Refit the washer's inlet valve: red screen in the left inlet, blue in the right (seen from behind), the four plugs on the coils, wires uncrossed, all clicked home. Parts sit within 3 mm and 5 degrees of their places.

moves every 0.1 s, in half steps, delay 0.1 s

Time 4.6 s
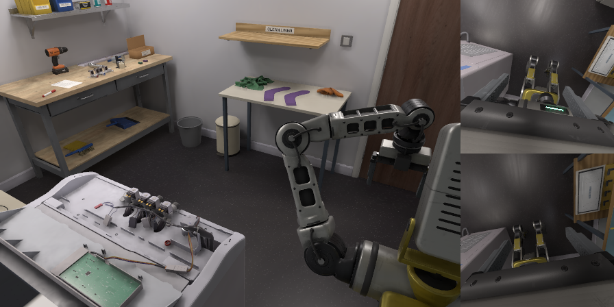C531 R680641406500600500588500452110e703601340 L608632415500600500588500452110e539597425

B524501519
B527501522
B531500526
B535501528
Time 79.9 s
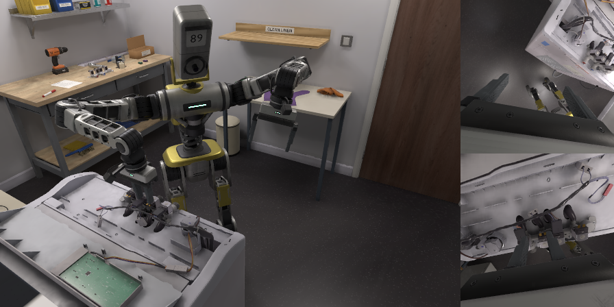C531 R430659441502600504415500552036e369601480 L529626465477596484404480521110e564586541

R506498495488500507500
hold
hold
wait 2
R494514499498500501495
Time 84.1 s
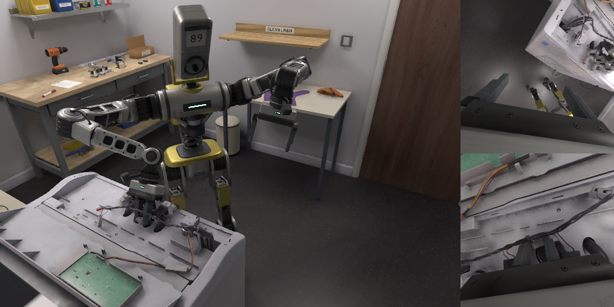C531 R425676433481583448413510549024e369608478 L529626465477596484404480521110e564586541

R502496509536502487500
R502496509534502488500
R500496510534502488500
R500496510535502489500
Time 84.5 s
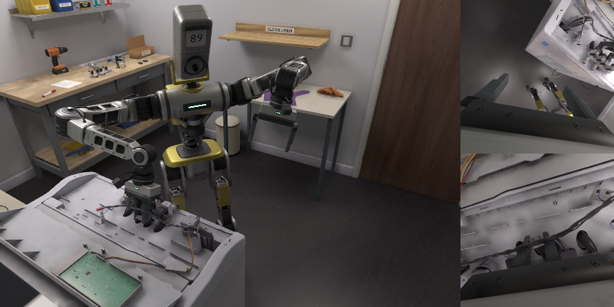C531 R425676435488595472415504552024e367608480 L529626465477596484404480521110e564586541

R500494510535502489500
R501494507535504489500
R501494507534504488500
R499494506532502489500
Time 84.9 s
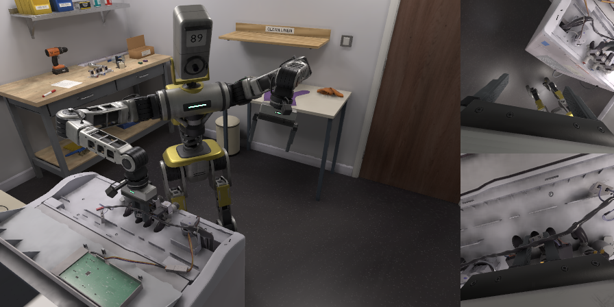C531 R425675437496600498416497553024e368609479 L529626465477596484404480521110e564586541

R498492504532502489500
R498492504534504488500
R498490504534504488500
R497490503534504488500
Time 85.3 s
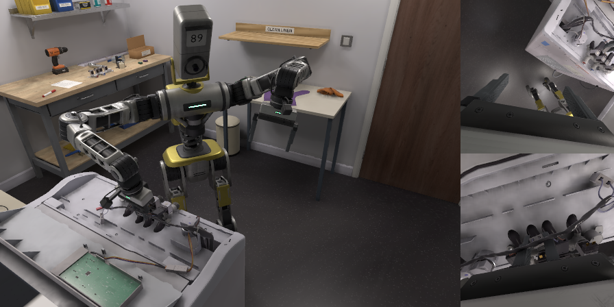C531 R426673440505597523415492553024e371611477 L529626465477596484404480521110e564586541

R496490501534504491500
R494490499534506491500
R494490499531506490500
R494492499525504493500e522506490
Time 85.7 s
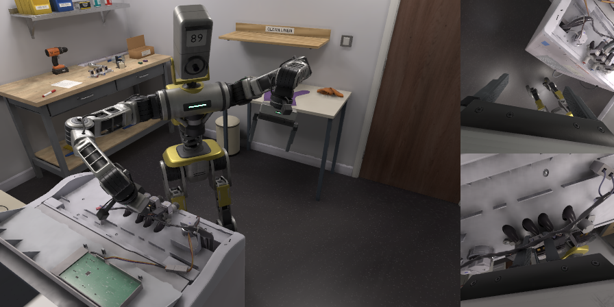C531 R427671441513588547415485551024e376614473 L529626465476596484404480521110e564586541

R495494497516504495500
R493496495507504499500
hold
hold
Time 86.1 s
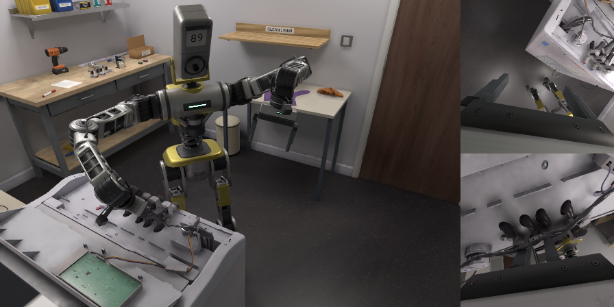C531 R427670442516581556415483549024e380615472 L529626465477596484404480521110e564586541

hold
hold
R489502493504506502500
R488504494507510502500
hold
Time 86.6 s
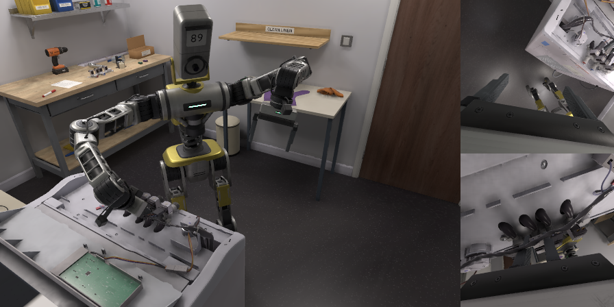C531 R427671442517580558415482550024e380616471 L529626465476596484404480521110e564586541

R488502494501506502500
R490500498
R494502502
R497502505
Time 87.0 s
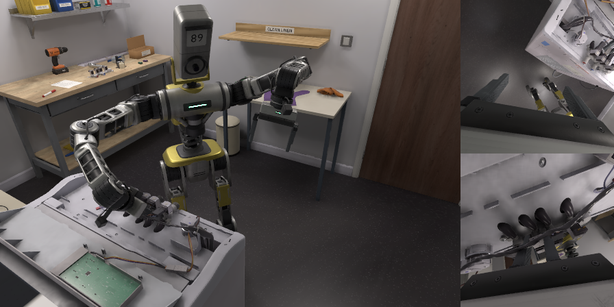C531 R427671443518579558416482551024e380616471 L529626465476596484404480521110e564586541

R496502508
R502502512
R503502516
hold
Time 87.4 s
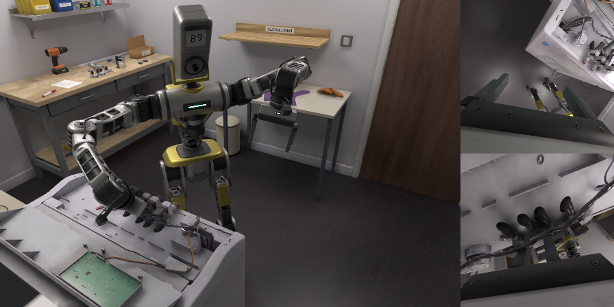C531 R427671443519580557417482553024e379616472 L529626465477596484404480521110e564586541

R503502513
hold
hold
hold
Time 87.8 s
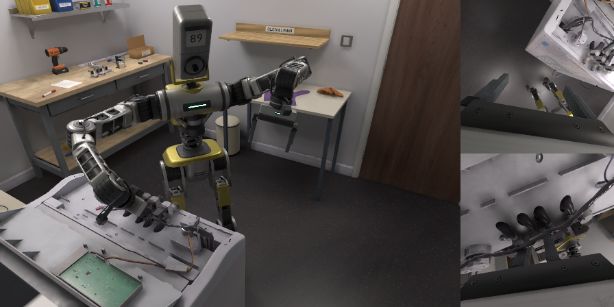C531 R428671444519580557417482553024e378616472 L529626465477596484404480521110e564586541

R503502513
R504502515
R504502515
R504502515
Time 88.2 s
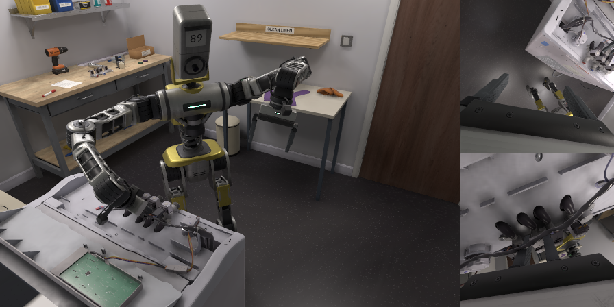C531 R428671444519580557417482553024e378616473 L529626465477596484404480521110e564586541

hold
hold
hold
hold
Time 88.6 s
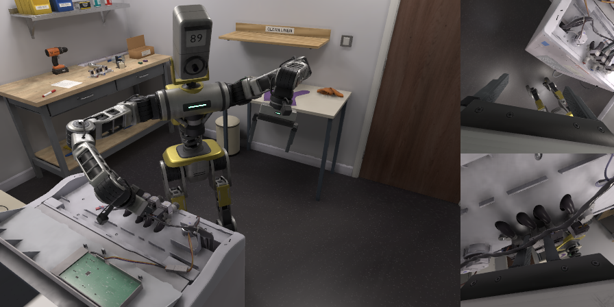C531 R428671444519580557417482553024e378616473 L529626465477596484404480521110e564586541

R499502508
R497502503
R493502498
R489502493
hold
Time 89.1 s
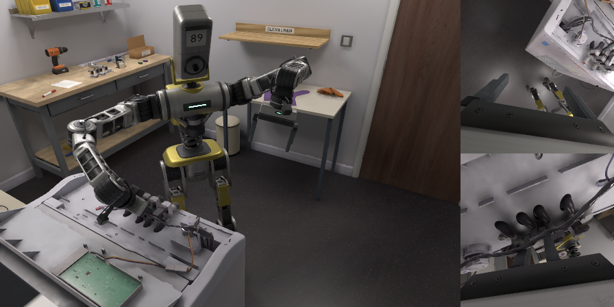C531 R428671444519579558417482553024e378616472 L529626465477596484404480521110e564586541

hold
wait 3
R495502497
R499502498498500504510
R500502500498500504504
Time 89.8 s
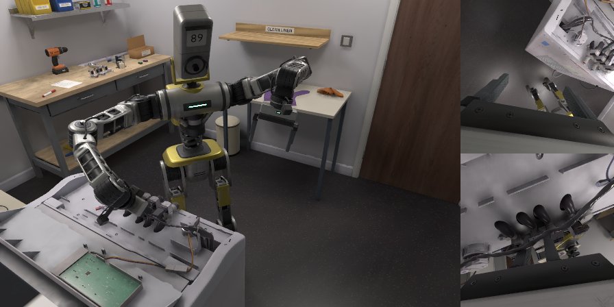C531 R428671444519579558417482553024e379616472 L529626465476596484404480521110e564586541

R501498502
R503486500
R506472501
R507460499
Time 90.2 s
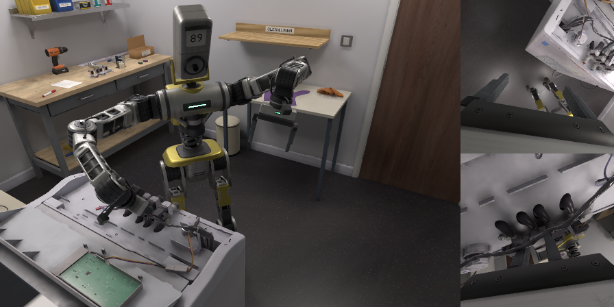C531 R428670444518580558417481553028e379616472 L529626465477596484404480521110e564586541

R504458502496500501500
R487468506485498504500
R468482511476496509500
R456490512469496510500
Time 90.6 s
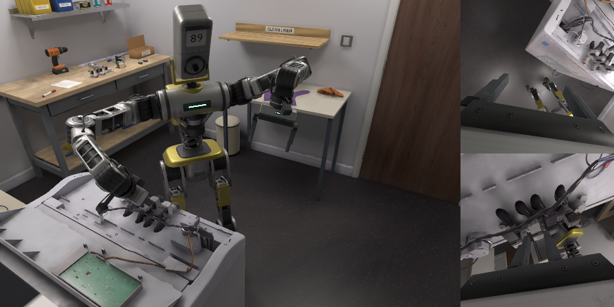C531 R428662445517583554417482553028e377612474 L529626465476596484404480521110e564586541

R455494511468496511508e442480539
R452496511468496511500
R452496511469496510500
R453496512469496510500
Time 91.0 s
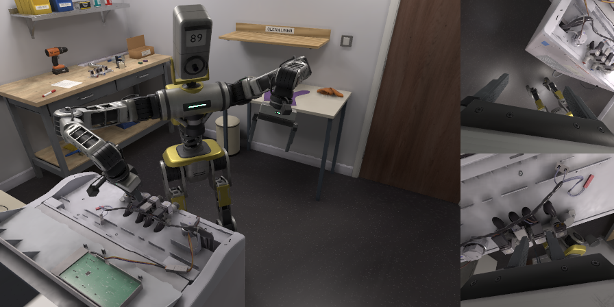C531 R419660447509594533417489554036e365608481 L529626465476596484404480521110e564586541

R455496511468496511500
R455494511468496511500
R455494511469496510500
R462496510473496509500
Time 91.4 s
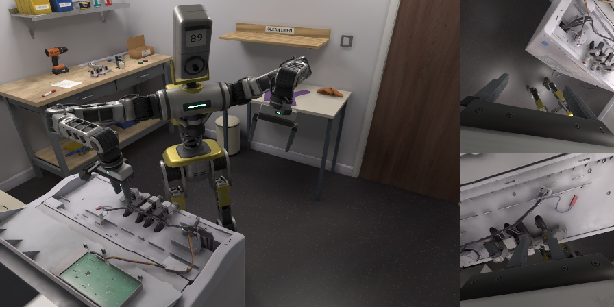C531 R409659450501599510416495554036e354610491 L529626465476596484404480521110e564586541

R471496508481496508500
R483498504489498506500
hold
hold
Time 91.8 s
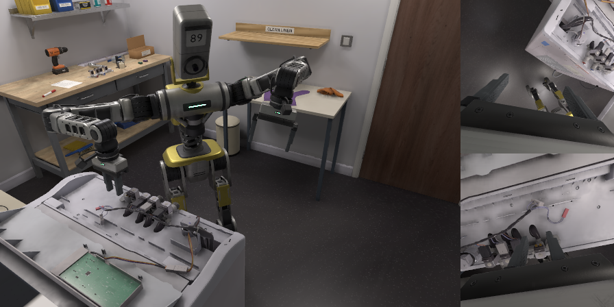C531 R402658451496600495415499552036e348613497 L529626465477596484404480521110e564586541

hold
hold
R494500492506508498497
R486500480513516497497
R480500472519522498500
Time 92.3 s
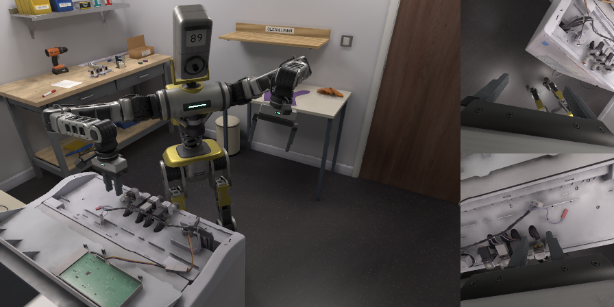C531 R402658451496600496416498554033e348613497 L529626465477596484404480521110e564586541

R478500469522526498500
R476500468524528498500
R475502466523528497500
R475506466523528497500e527488473
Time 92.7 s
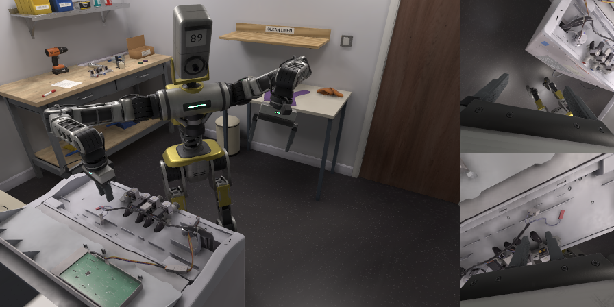C531 R397658444498599513427490567033e352611492 L529626465477596484404480521110e564586541

R476510468523528497500
R476518468522528498500
R477528472522526498500
R483536483517518499500
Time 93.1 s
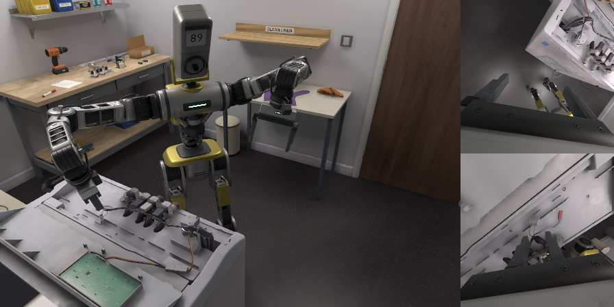C531 R392661437505595529442479579033e358610486 L529626465477596484404480521110e564586541

R492542496510512500500
R499544508
R501544514
R504538515
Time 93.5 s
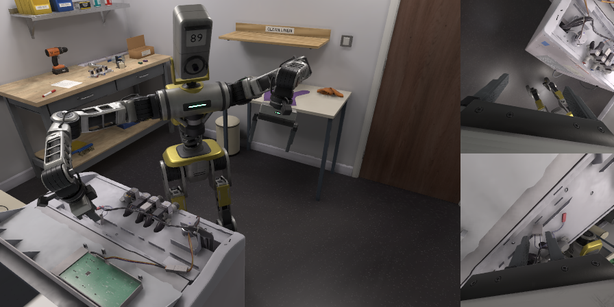C531 R390669436509592537450472582033e361613483 L529626465477596484404480521110e564586541

R503532513
R502528512
R503526510
R502516506
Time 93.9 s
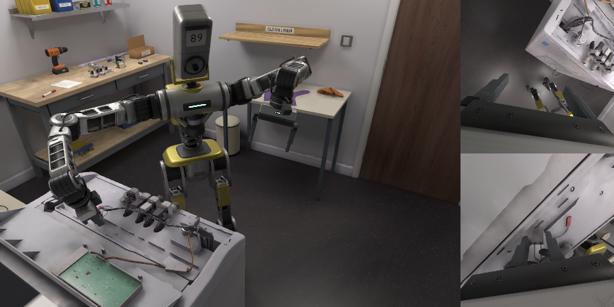C531 R390677439509593537450472582033e359615485 L529626465477596484404480521110e564586541

hold
hold
R500500500500500500483
hold
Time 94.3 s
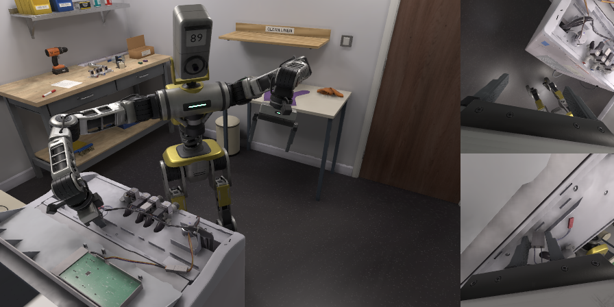C531 R391679440509593537450472582033e358616485 L529626465477596484404480521110e564586541

hold
hold
hold
hold
hold
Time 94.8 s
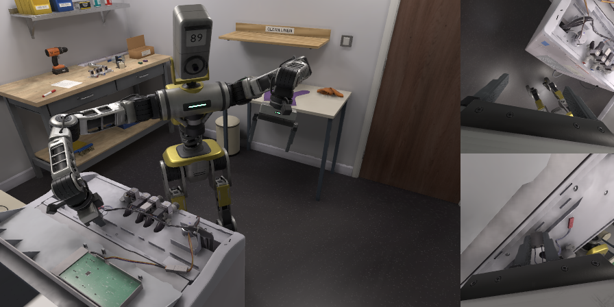C531 R391679439509593537450472582023e358616485 L529626465477596484404480521110e564586541

hold
R500494500502496493500
R501488502507492487500
R501484502511488478500
R503484503513486474500
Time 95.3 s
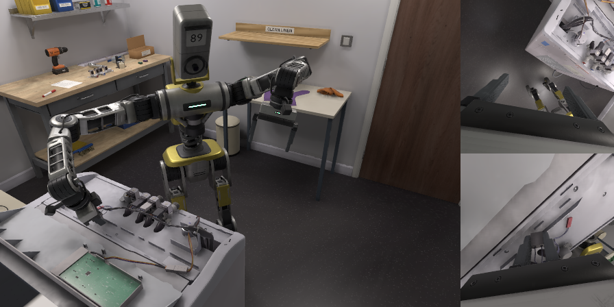C531 R391677440514590540445473579023e359616485 L529626465477596484404480521110e564586541

R508490507510484474500
R513494510506482472500
R516496513505480471500
R516498513505482471500
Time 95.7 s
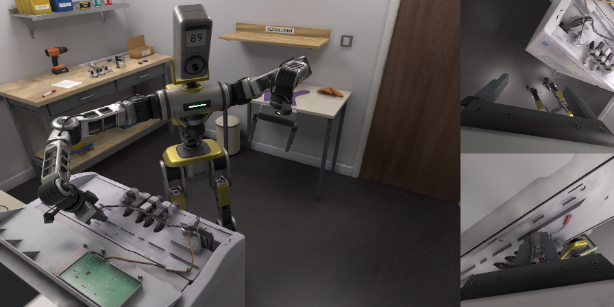C531 R393675441526584548431481569023e360618483 L529626465477596484404480521110e564586541

R516500513507484474500e508504494
R516504513507484477500
R514508511508488481500
R513516510507492487500
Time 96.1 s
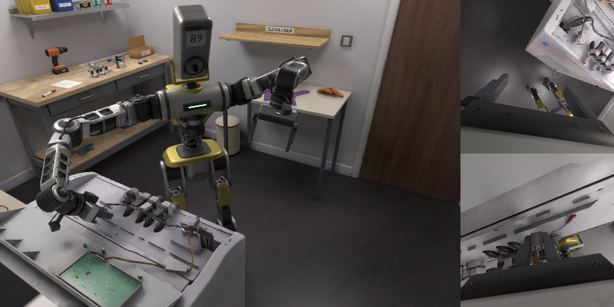C531 R396675444535576556420492560023e361619482 L529626465477596484404480521110e564586541

R510520510508494491500
R509518508509494492500
R505510503
hold
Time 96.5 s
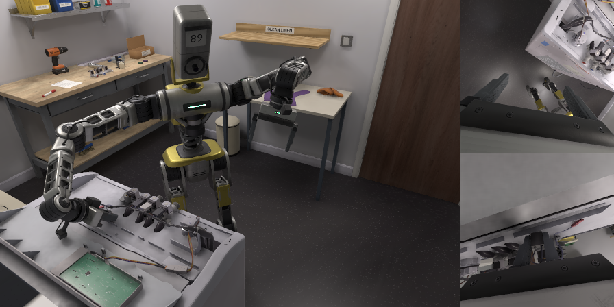C531 R398679446537569562417494556023e364622480 L529626465477596484404480521110e564586541

hold
hold
R498502501500500500510
R500502500500500500509
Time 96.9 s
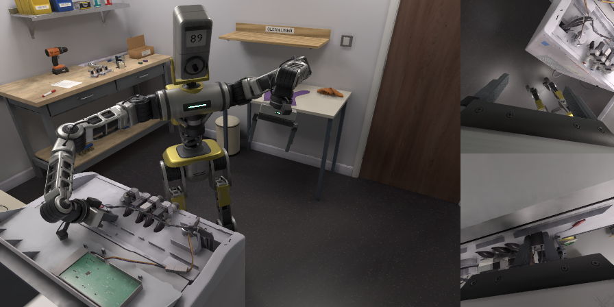C531 R398679446537569562417494556023e364623480 L529626465477596484404480521110e564586541

hold
R500500500
R499498498
R495490494
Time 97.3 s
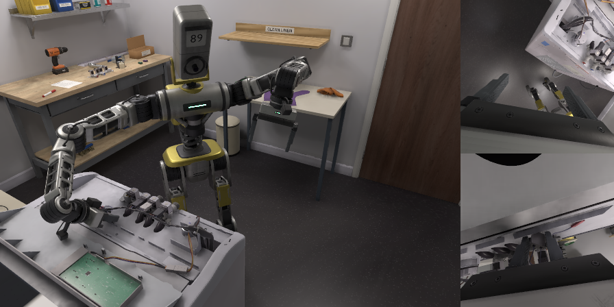C531 R398679446537569562417494556032e364623480 L529626465477596484404480521110e564586541

R490480485
R486470473
R484462467498500501503
R485456471491500505500
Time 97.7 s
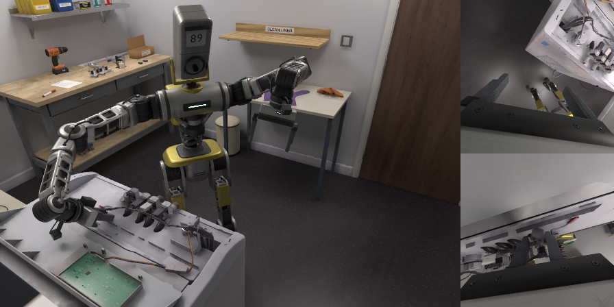C531 R396674441537569562417494556032e367622478 L529626465477596484404480521110e564586541

R488452482482498509500
R495454494474498516500
R503460503470496517500
R506466508468496518500
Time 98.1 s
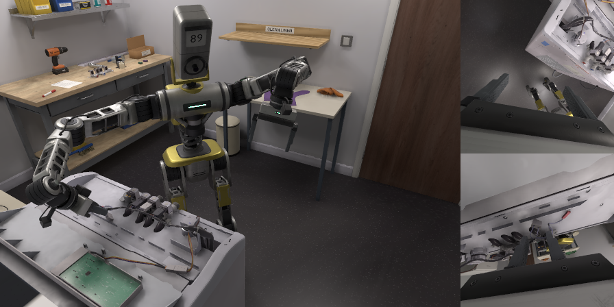C531 R394665438530580551417495556035e365616480 L529626465477596484404480521110e564586541

R509470511468498518500
R514478517468498518500
R516488523470498517500
R519494526470498517500e468494536
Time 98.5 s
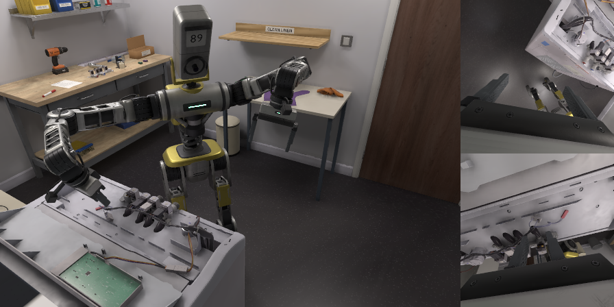C531 R396659441517594531416497554035e356612488 L529626465476596484404480521110e564586541

R521498529468496518500
R524502532468496518500
R521502532470498517500
R519500526474498513500
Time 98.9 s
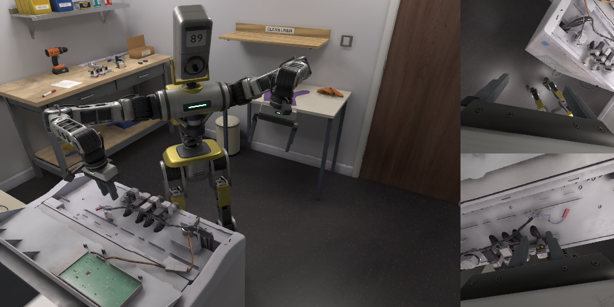C531 R401659448504600508415499553035e350612495 L529626465476596484404480521110e564586541

R515498521479498509500
R509500511489498506500
R503500503
hold
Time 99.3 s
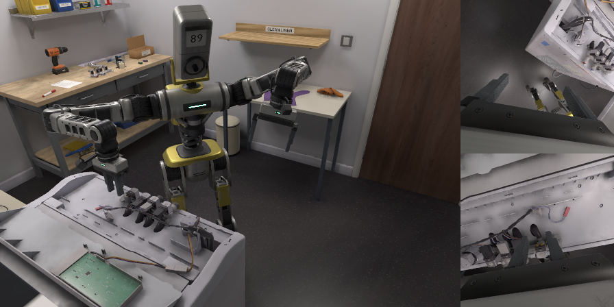C531 R403659451497600495415500552035e348613497 L529626465477596484404480521110e564586541

hold
R500500500500500500500
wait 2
R499508498494502505500
R495518494488502510500
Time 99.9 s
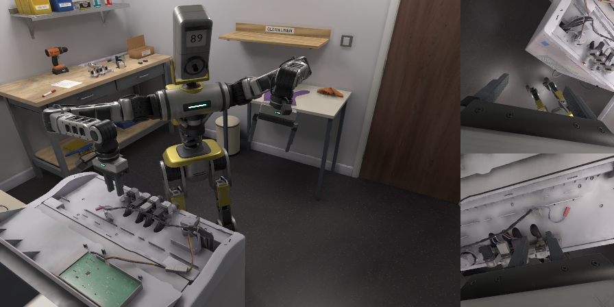C531 R403659451497600496415500552035e348613497 L529626465477596484404480521110e564586541

R492526491481504515500
R491528489477504516500
R492524491477504516500
R495520491483504514500
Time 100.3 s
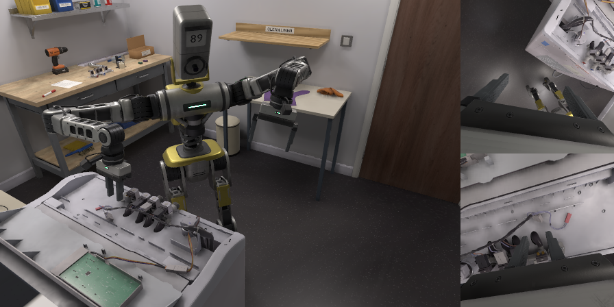C531 R402664449488598483416499555035e348614497 L529626465477596484404480521110e564586541

R495520491486502511500
R494520492486502511500
R494520492486502511500
R494522489484504513500
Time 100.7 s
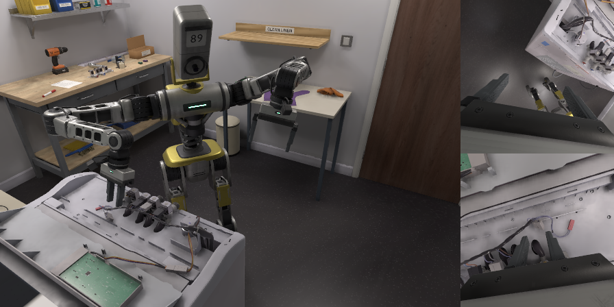C531 R401668448478593472418498557035e349614496 L529626465477596484404480521110e564586541

R494524489484504513500
R494522492486504514500
R494520492487502513500
R494518492489504512500
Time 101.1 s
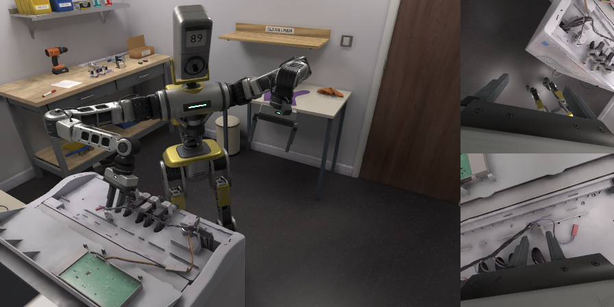C531 R399673445468587463420496559035e351615493 L529626465477596484404480521110e564586541

R491512492492508509500e516492485
R489508493498514510500
R487504490500520510500
R485506491503524510500
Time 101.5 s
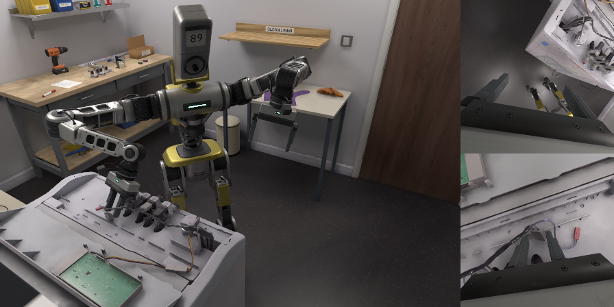C531 R398676444459582460424493564035e354614490 L529626465477596484404480521110e564586541

R487506490503524510500
R489504493502518509500
R495502497501510507500
hold
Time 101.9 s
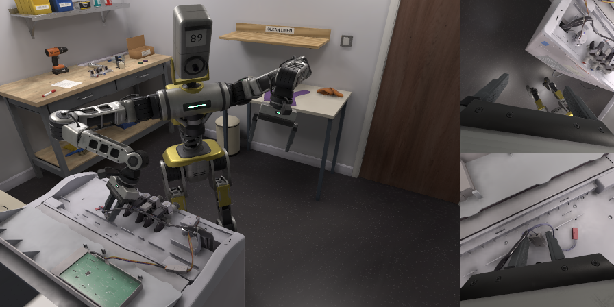C531 R395677442448579469436487575035e359613485 L529626465477596484404480521110e564586541

R497500500
hold
R499500498499500498481
hold
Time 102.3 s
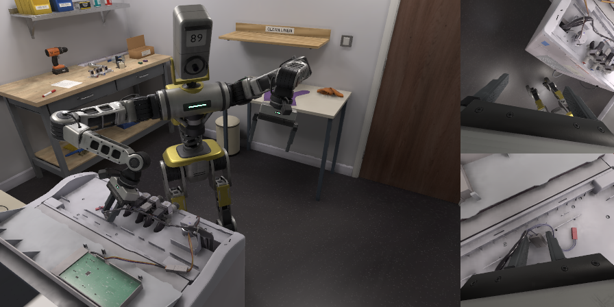C531 R395677442446579470437486576035e360613484 L529626465477596484404480521110e564586541

hold
hold
hold
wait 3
R501498504505498491500
